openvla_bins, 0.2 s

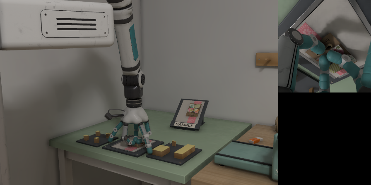R -16 198 1161, 2 99 17, 67 -14 73, 8, tips 0 -12 133, 102 -33 138, 7 9 132, -7 10 132, -101 -33 138. Base. Camera 404, -2 -99 -17

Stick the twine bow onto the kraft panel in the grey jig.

127 128 129 128 128 128 25 128 125 128 128 128 128 130 130 128 126 130 128 128 128 128 128 128 128
